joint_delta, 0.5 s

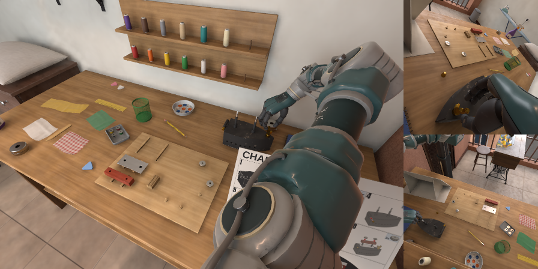R joints 45 106 -104 48 -2 78 55, 146 -710 138, 1 -1 -100, 79 62 0, 25, tips 15 27 124, 24 67 126, 6 67 125, -10 40 66, -22 39 60. Torso joints 732. Base. Head -60 45. Camera 92 -79 656, 36 -61 -71, -86 -51 0

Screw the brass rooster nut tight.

R511464444471542496469500t500500500i499500500m500500500r500500500l500500500 B500500500
